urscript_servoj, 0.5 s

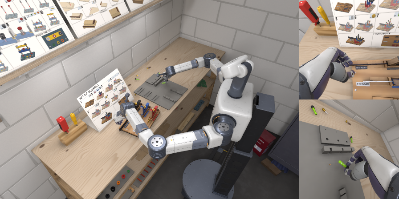R joints 72 60 -85 95 43 -87 94, 572 -432 57, -7 -6 -100, 56 -83 1, 1, tips 15 36 124, 16 58 125, 7 45 63, -10 43 56, -22 42 51. L joints 86 36 -87 77 76 -62 67, 690 153 148, -13 -40 -91, -94 -25 24, 18, tips 15 -31 124, 21 -64 125, 4 -63 125, -12 -64 122, -27 -66 110. Torso joints 727. Base. Camera 172 970 1253, 26 -67 -70, -93 -36 -1
servoj([1.2502, 1.0511, -1.4815, 1.6649, 0.7429, -1.5190, 1.6406]) # right
rq_move(253) # right
set_thumb([0.015, 0.036, 0.124]) # right
set_index([0.016, 0.058, 0.125]) # right
set_middle([0.007, 0.045, 0.063]) # right
set_ring([-0.010, 0.043, 0.056]) # right
set_little([-0.022, 0.042, 0.051]) # right
servoj([1.5013, 0.6314, -1.5245, 1.3354, 1.3230, -1.0842, 1.1719]) # left
rq_move(207) # left
set_thumb([0.015, -0.031, 0.124]) # left
set_index([0.021, -0.064, 0.125]) # left
set_middle([0.004, -0.063, 0.125]) # left
set_ring([-0.012, -0.064, 0.122]) # left
set_little([-0.027, -0.066, 0.110]) # left
set_torso([0.727])
set_base([0.000, 0.000, 0.0000])

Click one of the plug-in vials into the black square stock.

servoj([1.2170, 1.0832, -1.4891, 1.6867, 0.7274, -1.4589, 1.6242]) # right
set_thumb([0.017, 0.046, 0.121]) # right
set_index([0.018, 0.049, 0.122]) # right
servoj([1.5021, 0.6313, -1.5251, 1.3370, 1.3217, -1.0852, 1.1738]) # left
rq_move(206) # left
set_base([0.000, 0.000, 0.0001])
